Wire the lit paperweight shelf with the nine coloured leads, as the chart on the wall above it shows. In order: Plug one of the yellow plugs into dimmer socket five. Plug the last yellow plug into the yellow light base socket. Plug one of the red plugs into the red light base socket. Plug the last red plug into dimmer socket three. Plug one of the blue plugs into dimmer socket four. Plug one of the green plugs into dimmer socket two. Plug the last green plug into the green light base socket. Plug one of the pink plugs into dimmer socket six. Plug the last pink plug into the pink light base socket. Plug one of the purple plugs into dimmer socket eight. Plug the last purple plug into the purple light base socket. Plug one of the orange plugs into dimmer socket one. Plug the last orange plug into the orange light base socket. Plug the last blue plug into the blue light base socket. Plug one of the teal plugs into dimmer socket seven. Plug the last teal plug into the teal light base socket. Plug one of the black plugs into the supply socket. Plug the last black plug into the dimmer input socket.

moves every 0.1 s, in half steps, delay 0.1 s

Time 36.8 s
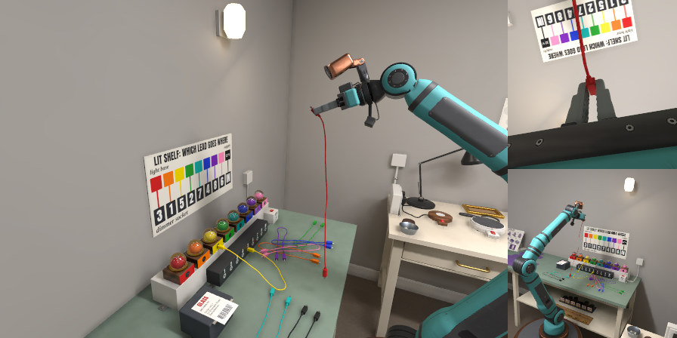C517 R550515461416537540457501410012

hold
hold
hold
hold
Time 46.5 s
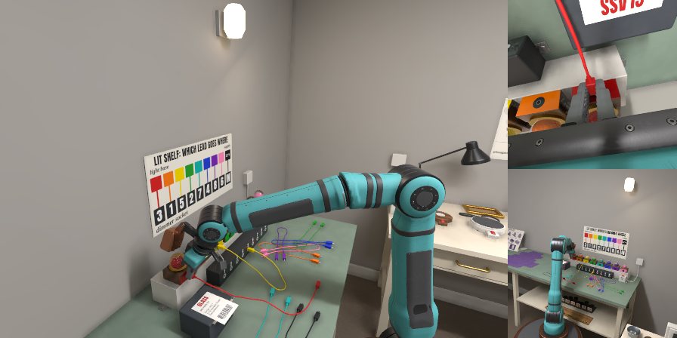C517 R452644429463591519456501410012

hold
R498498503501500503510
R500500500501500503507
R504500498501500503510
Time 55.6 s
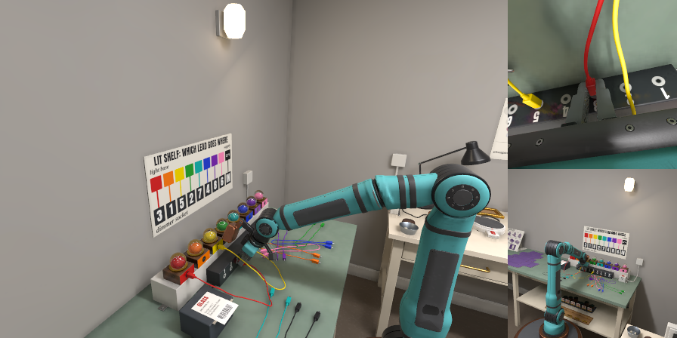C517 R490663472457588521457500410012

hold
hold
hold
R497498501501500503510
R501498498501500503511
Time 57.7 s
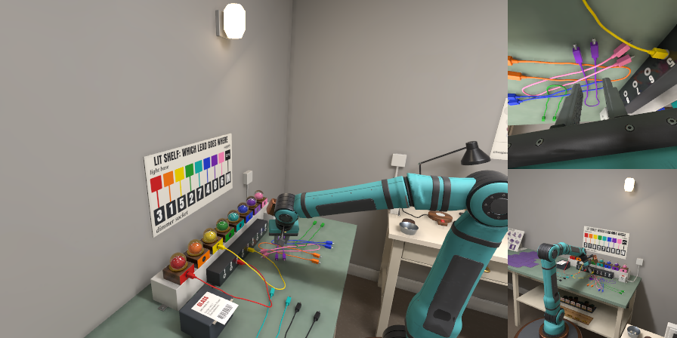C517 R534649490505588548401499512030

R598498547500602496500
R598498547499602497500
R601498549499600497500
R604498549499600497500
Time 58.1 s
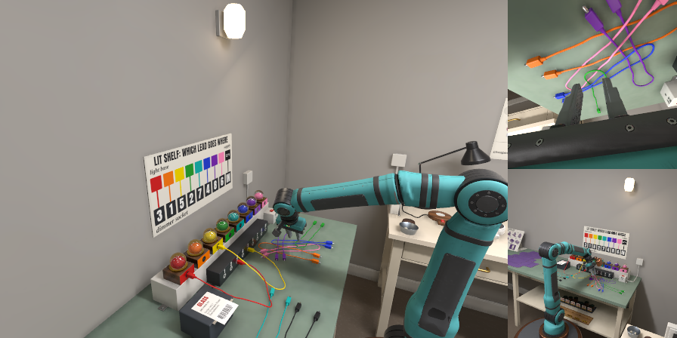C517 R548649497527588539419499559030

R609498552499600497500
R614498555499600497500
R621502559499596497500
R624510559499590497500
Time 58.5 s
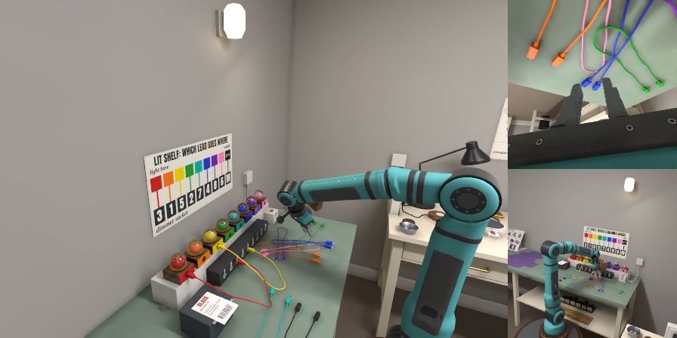C517 R566649506544588518464499593030

R609524552499572497500
R587538543501552498500
R556542528501530498500
R529540514
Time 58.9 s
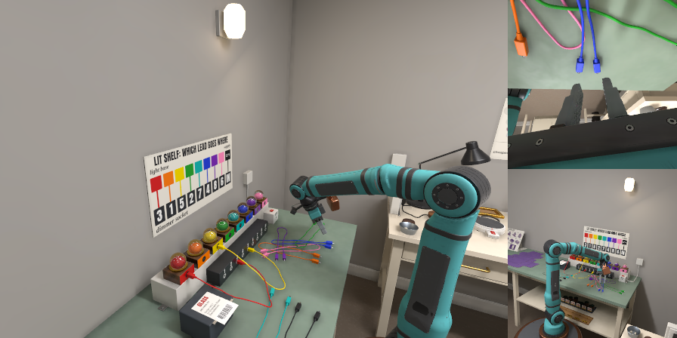C517 R584652515548588497507500600030

R511528505
hold
hold
hold
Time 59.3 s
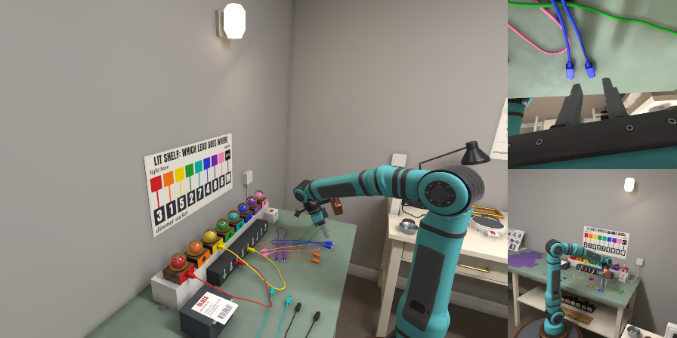C517 R587658517548588494513500599030

hold
R508512495500502500494
R515526495
R518540495499504502500
R515546495
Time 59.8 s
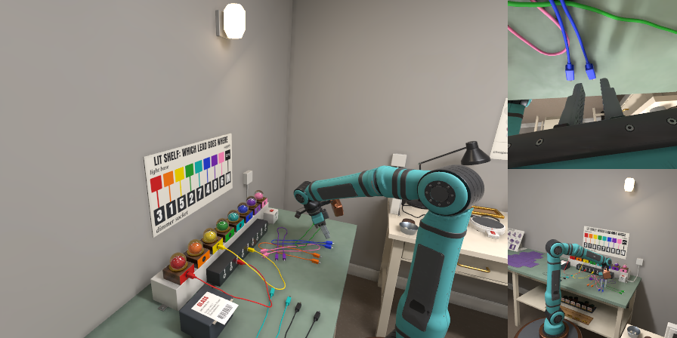C517 R588660517548587493514500599024

R509540496
R506528499
R503516499
hold
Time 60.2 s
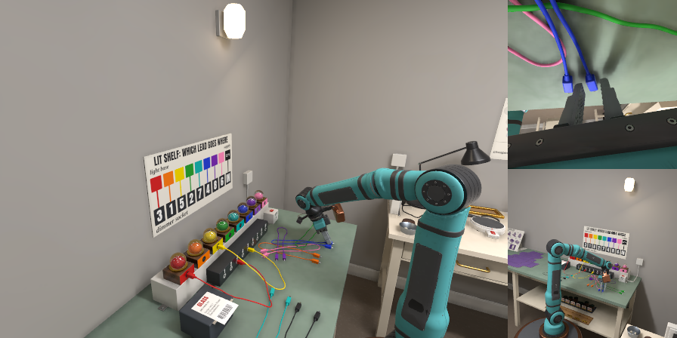C517 R590667516547588492515500599024

R501504498
R501500498
R501500498500500500476
R501498498
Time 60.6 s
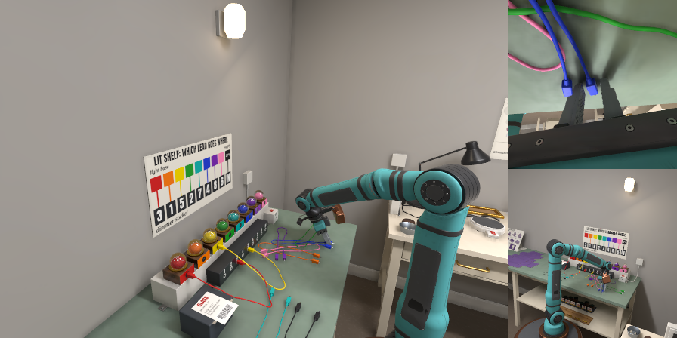C517 R590668516547588492515500599023

hold
hold
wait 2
R497480498
R493458500
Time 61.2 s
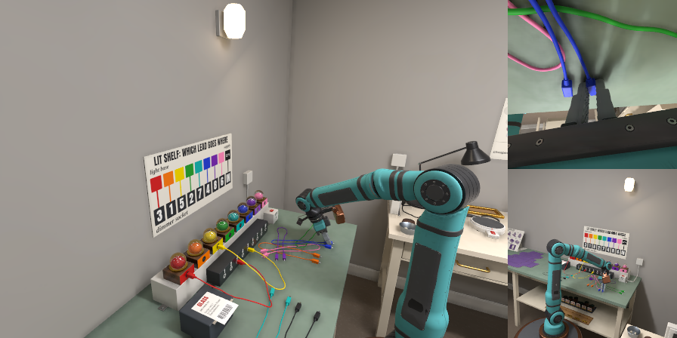C517 R590668516547588492515500599012

R486430500502492501500
R481410500500482500500
R477390500500460500500
R474380500501438498500
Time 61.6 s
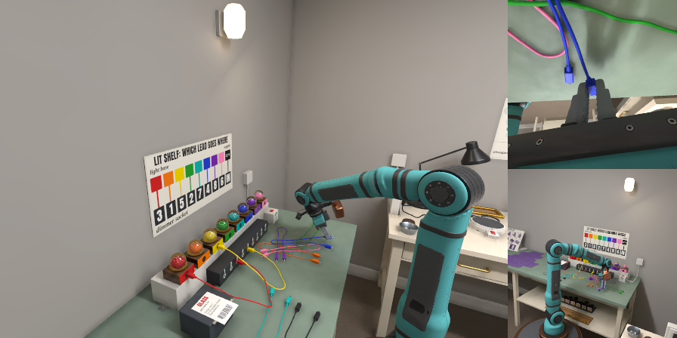C517 R588659517547588495511500599012

R473378502501418498500
R473380502502408497500
R474388500503404495500
R477394500506402494500
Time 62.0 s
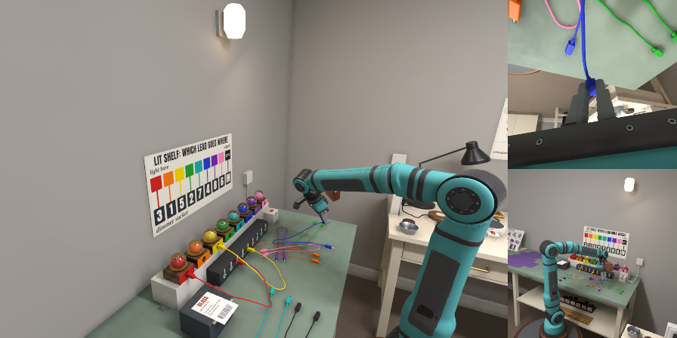C517 R583637517546587517464500593012

R477400500506400494500
R478404501509400494500
R478406501510400495500
R481406500513400494500
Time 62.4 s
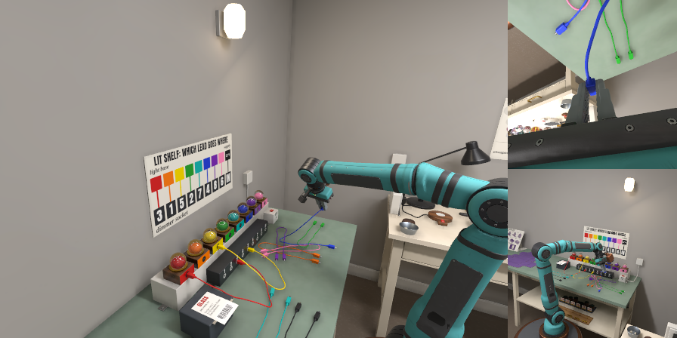C517 R580623517534585539424501565012

R484406499514400497500
R484406499517402499500
R486408500518404502500
R486410500519408503500
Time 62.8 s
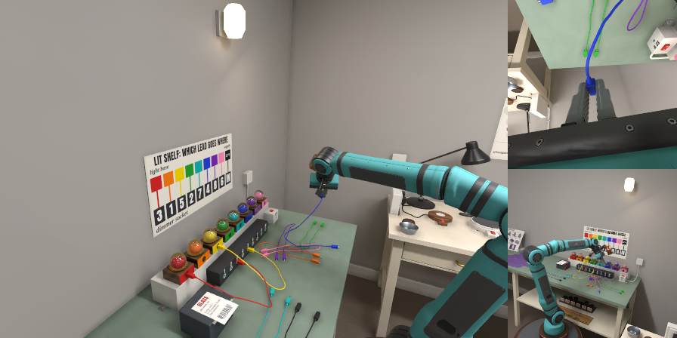C517 R576605518504581559400501506012

R488412500518412504500
R488414500518416509500
R488412500517420511500
R490410501516422512500
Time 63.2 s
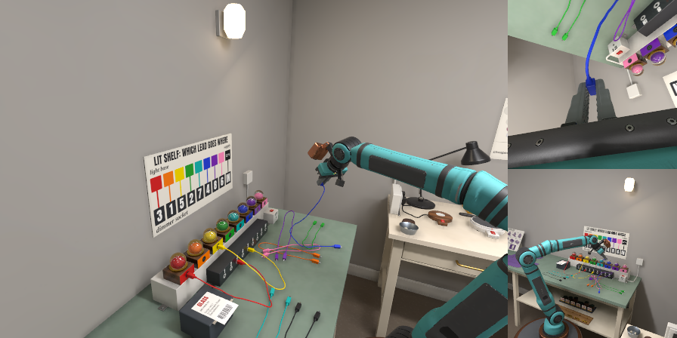C517 R574593517476575561407501462012

R490404501518422513500
R490386501519420519500
R488362500520418524500
R488340500520436529500
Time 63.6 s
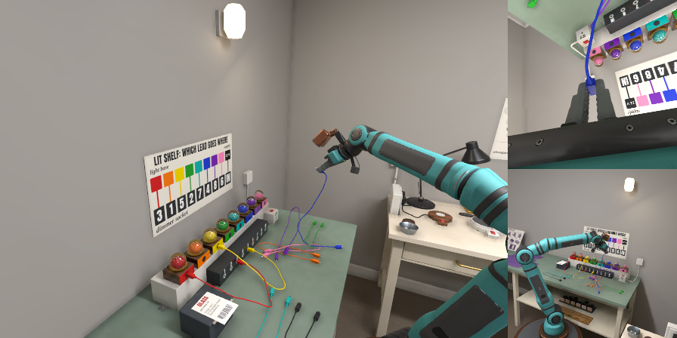C517 R572578517445567549433500426012

R487326501520462532500
R488328500516484531500
R489338498514494527500
R494358499511498524500
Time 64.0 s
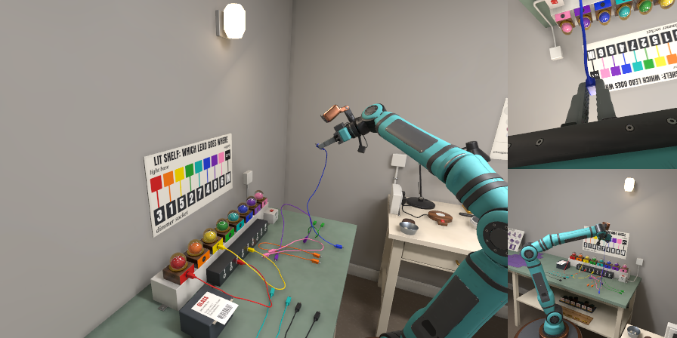C517 R570548517422550538456501410012

R494376499509500520500
R496396500505500515500
R496412500503500511500
R497434501503500507500
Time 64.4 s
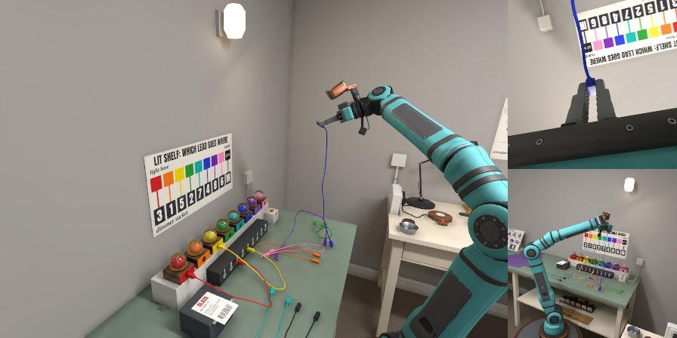C517 R568529517418541540457501410012

R498452499
R499470497502500504500
hold
R501492498
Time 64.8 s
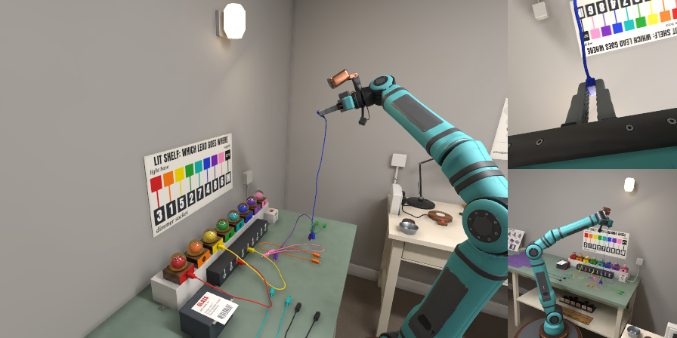C517 R568520518416538540457500410012

hold
hold
hold
hold
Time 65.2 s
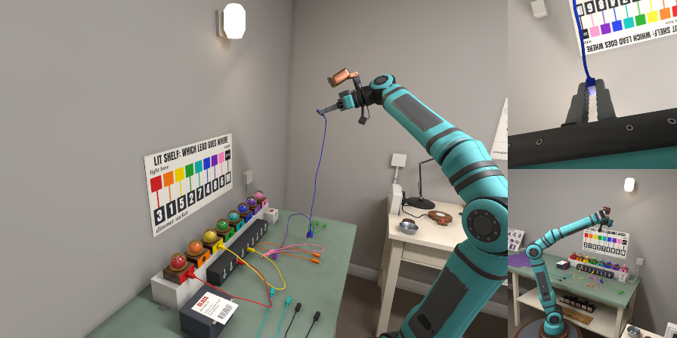C517 R568520518416537540457500410012

hold
R504498498
R505498496
hold
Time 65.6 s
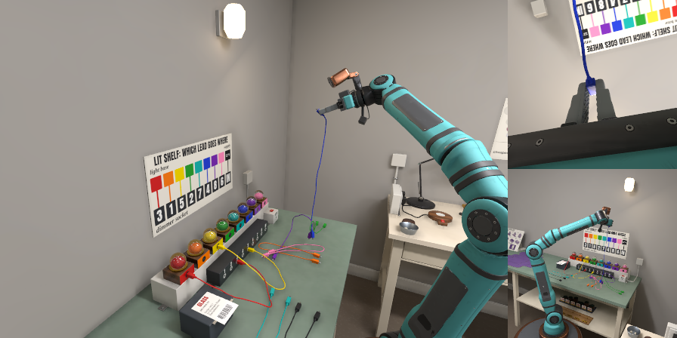C517 R568520518416537540457500410012

hold
hold
hold
hold
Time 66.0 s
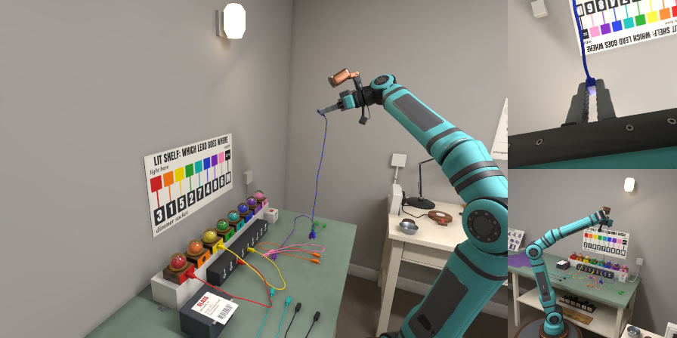C517 R568520517416537540457500410012

hold
hold
hold
hold
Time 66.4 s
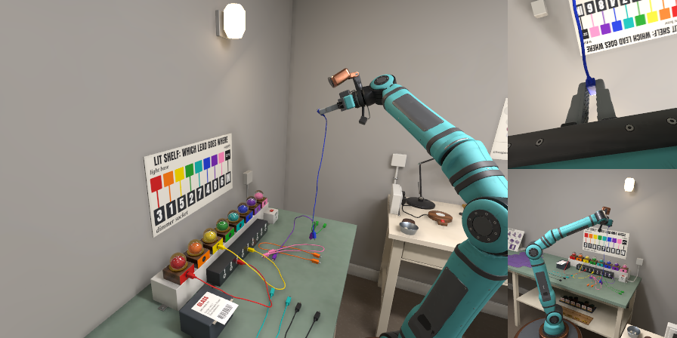C517 R568520517416537540457500410012

hold
hold
hold
hold
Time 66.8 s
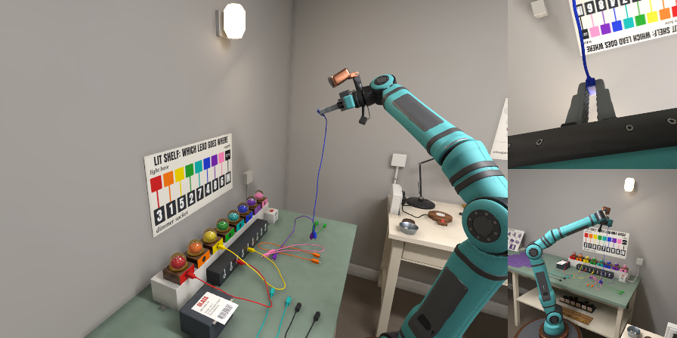C517 R568520517416537540457500410012

R501462498
R504428498
R509406501
R516406505
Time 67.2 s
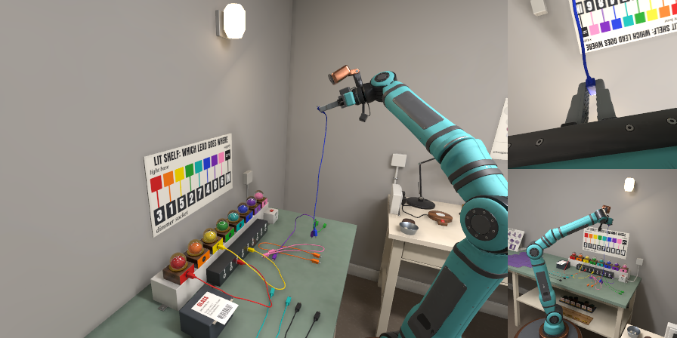C517 R568513517416537540457500410012

R524416510
R531426515
R534438517
R538450519
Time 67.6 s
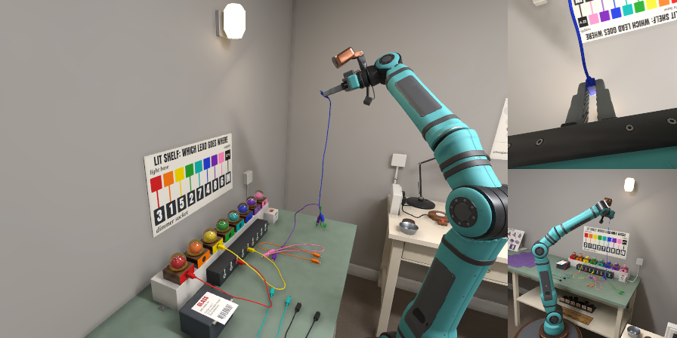C517 R572500519416537540457500410012

R538460519
R538472519
R538484519
R537494516
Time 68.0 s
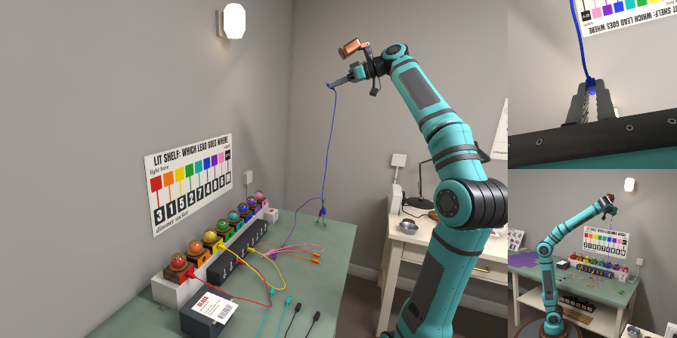C517 R578494523416537540457500410012

R539506517
R538516519
R536528518
R533536516
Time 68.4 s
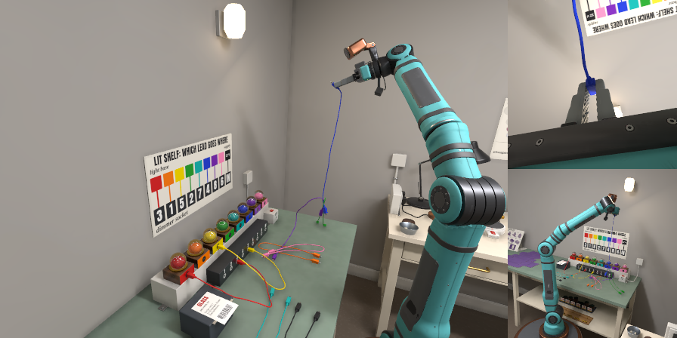C517 R583494526416537540457500410012

R522528509
hold
hold
hold
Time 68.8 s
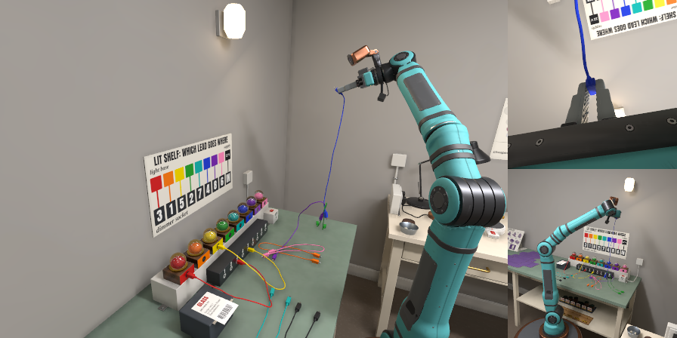C517 R587499528416537540457500410012

hold
hold
hold
hold
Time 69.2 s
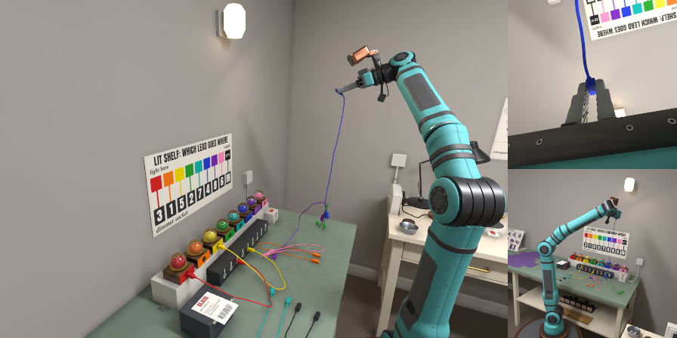C517 R587500529416537540457500410012

hold
hold
hold
hold
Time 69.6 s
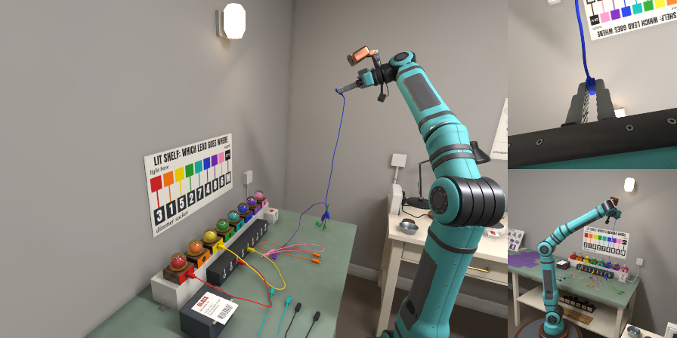C517 R587500529416537540457500410012

hold
hold
hold
hold
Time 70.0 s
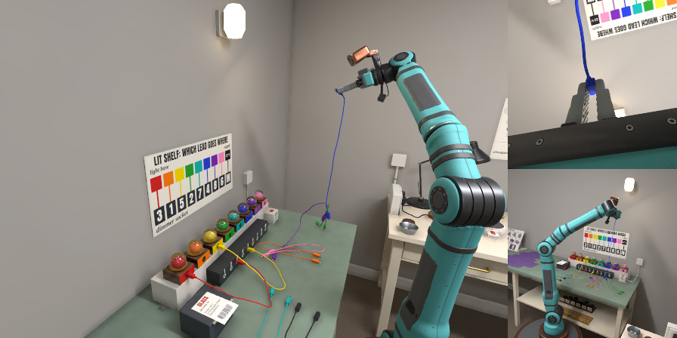C517 R587500529416537540457500410012

hold
hold
R500464496
R499432497
R490412505
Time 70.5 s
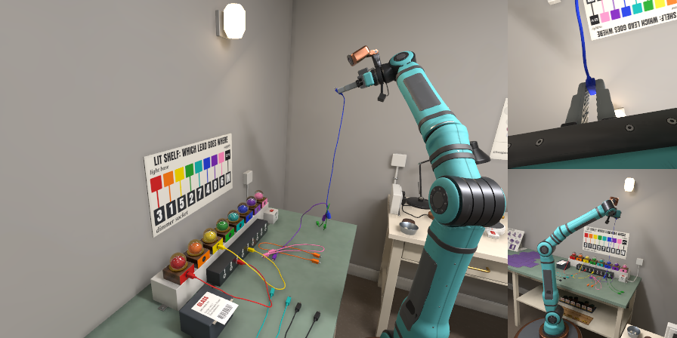C517 R587499529416537540457500410012

R477416518500500500500
R457428534
R442442547
R433458555
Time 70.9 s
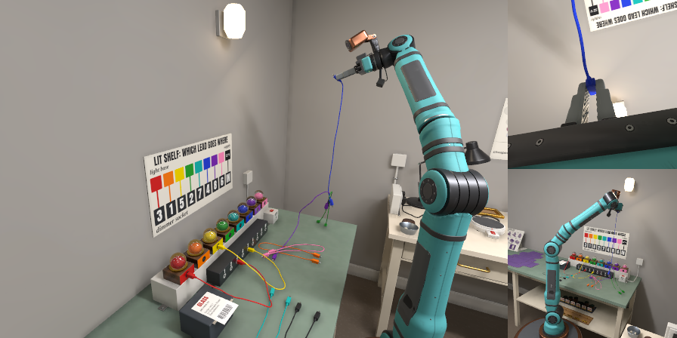C517 R583484532417538540457500410012

R429472557
R427486556
R427500556
R427516556
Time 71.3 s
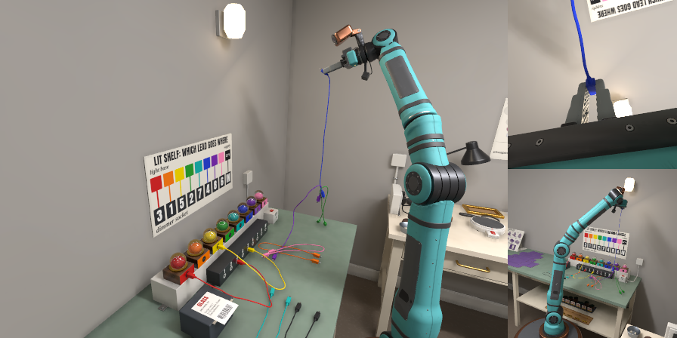C517 R571480543417538540457500410012

R429530557
R429548557
R429562557
R431578554
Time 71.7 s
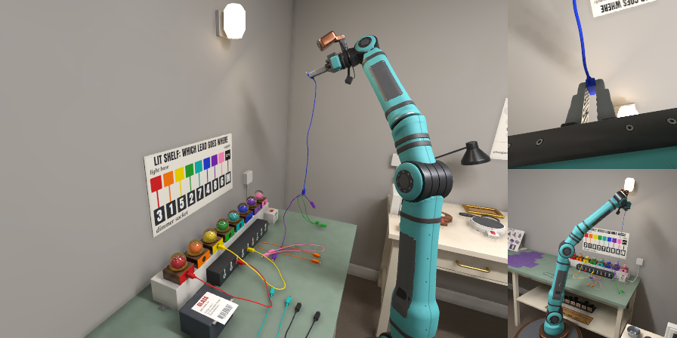C517 R560485552416538540457500410012

R438584546
R458564530
R479536515
hold
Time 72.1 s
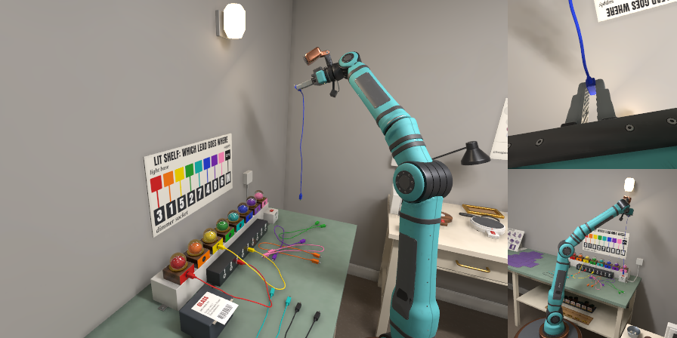C517 R550498560416537540457500410012

hold
R500498496
hold
hold
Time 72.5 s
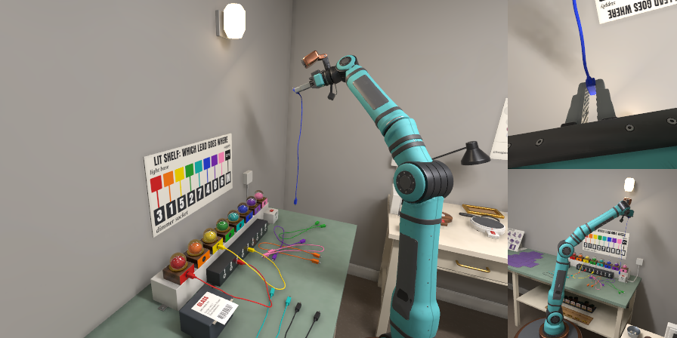C517 R549500561416537540457500410012

hold
R499496494
hold
hold
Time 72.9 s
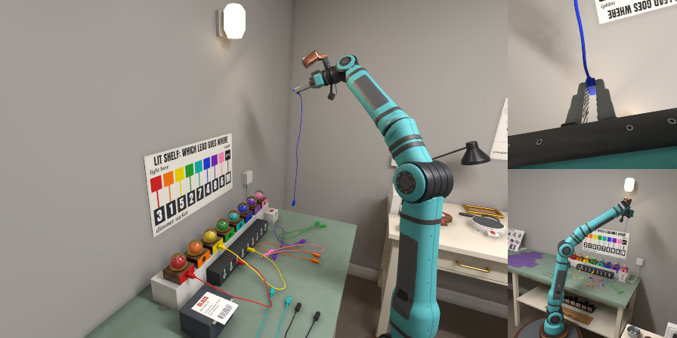C517 R549499561416537540457500410012

hold
hold
hold
hold
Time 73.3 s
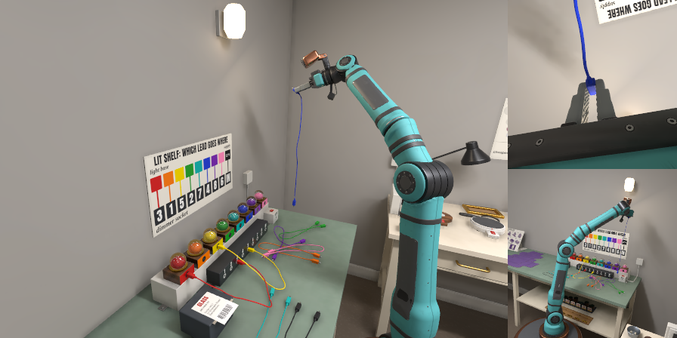C517 R549499561416537540457500410012

R500466496
R501436494
R511420486
R523428474
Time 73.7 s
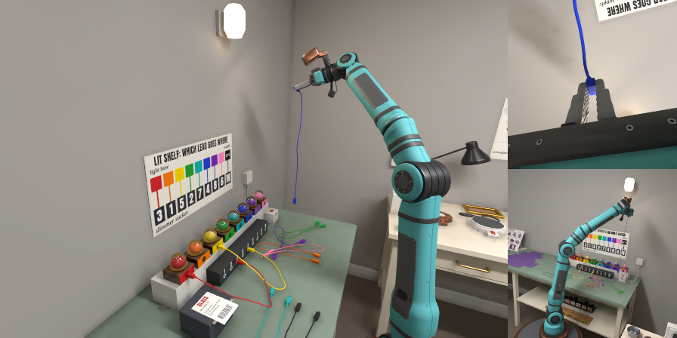C517 R549494561417538540457500410012

R541446457
R552464443
R559486436
R565506434
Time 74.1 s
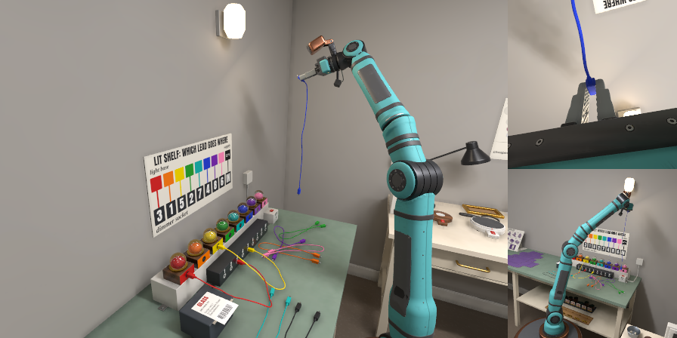C517 R554486556416537540457500410012

R565528434
R566548435
R565570434
R565588434
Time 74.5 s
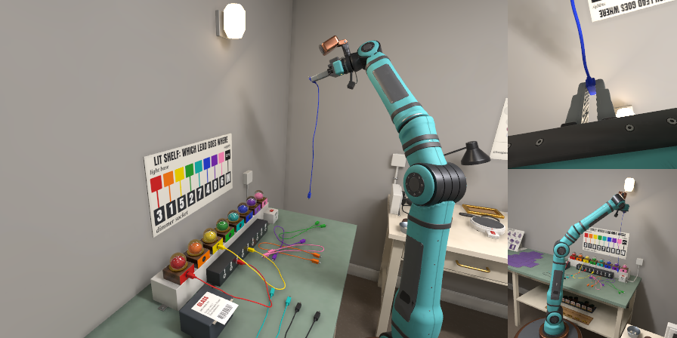C517 R565489546416537540457500410012

R566610433
R565630434
R563652438
R555664438
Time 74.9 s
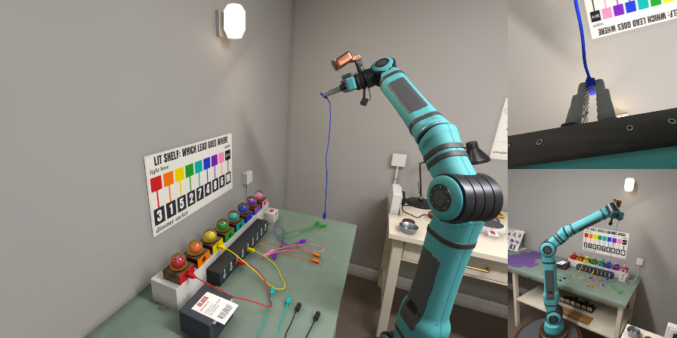C517 R577509534416536540457500410012

R530648426497500493500
R500624410494500487500
R474606394492500483500
R463602382491500480500
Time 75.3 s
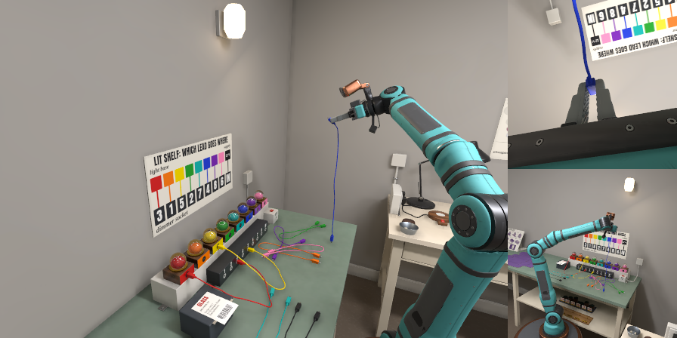C517 R582531524417538540457500410012

R458606379491500480500
R455610380489500479500
R450610388488500481500
R449610397490500482500
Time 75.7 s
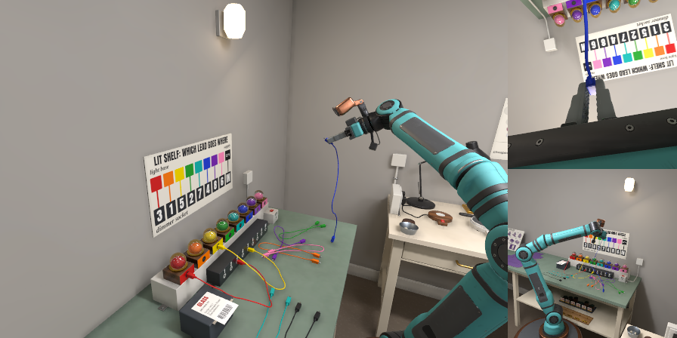C517 R573551502423551538457501410012

R449606409490500482500
R447600419492500483500
R446596428492498483500
R442594435492498483500
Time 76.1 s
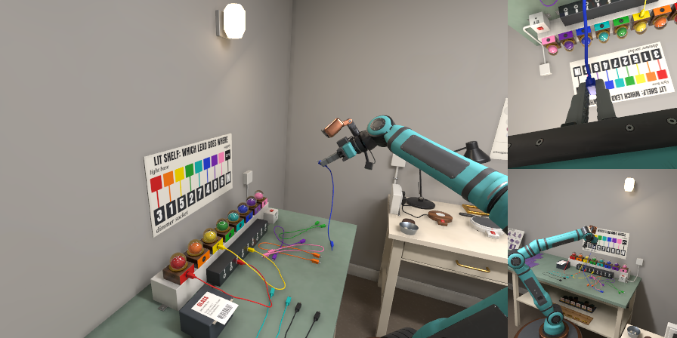C517 R566567489428559536456500410012

R441592439491498485500
R436594443491500485500
R431596448491500485500
R424602452492500483500
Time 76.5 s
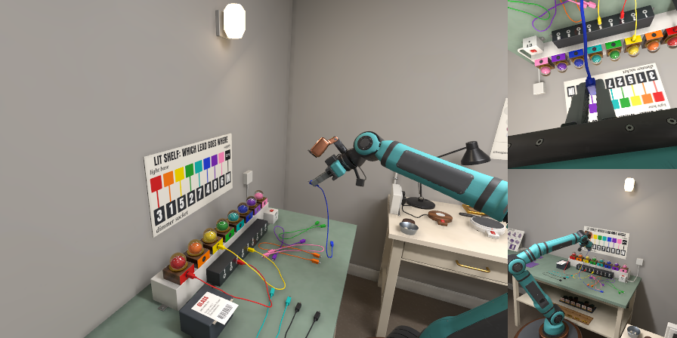C517 R554585477435569532456501410012

R413610457490498482500
R405620464488498481500
R396626475488500478500
R391630489488500478500
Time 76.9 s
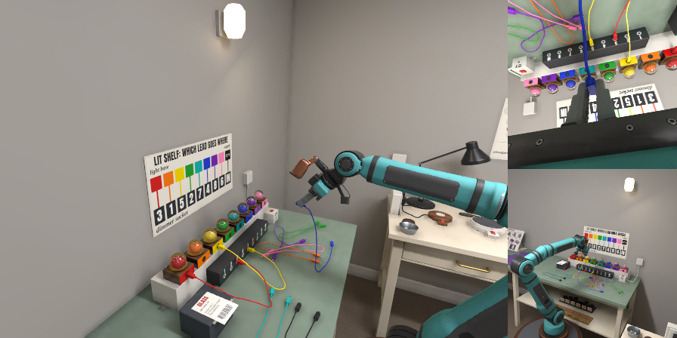C517 R543601471441576529457501410012

R390632502488500478500
R394632511489500479500
R400632520492500483500
R406630526493500489500
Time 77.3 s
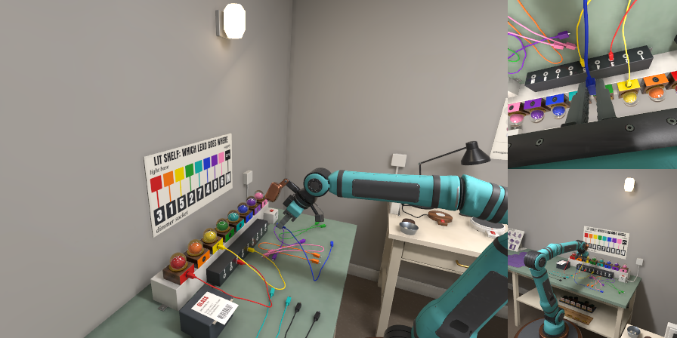C517 R522626471453585523456501410012

R417624531
R429614531
R442600528
R452588524
